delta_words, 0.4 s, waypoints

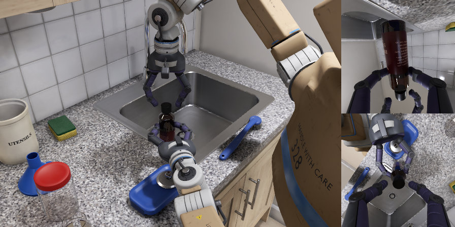R -7 447 704, 0 100 0, -100 0 7, 45, tips 0 -31 146, 0 31 147. L -6 523 697, -22 7 97, -97 -5 -22, 36, tips 0 27 145, 0 -26 146. Camera 832, 0 57 82, 100 -1 0

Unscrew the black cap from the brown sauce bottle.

R down 6 tipaway 0 close 1t500500500i500500500 L left 2 up 6 away 2 tipaway 2 tipleft 2 close 14t500466484i500544476
